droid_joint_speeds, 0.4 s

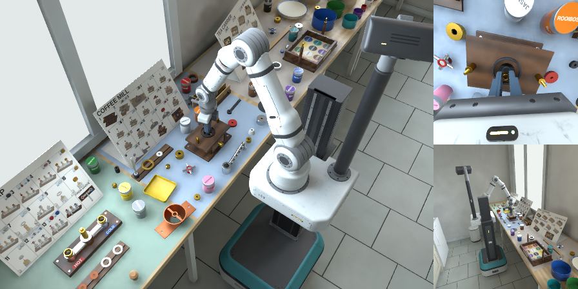R joints 95 30 125 -1 26 -21, 19 -423 104, 0 0 -100, -96 -29 0, 13. Torso joints 595. Base. Camera 895 287 1410, -50 -37 -78, -60 80 0

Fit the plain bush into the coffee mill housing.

[0.03, 0.07, -0.01, 0.07, -0.06, -0.09, 0.93, 0.000, 0.000, 0.000, 0.000]
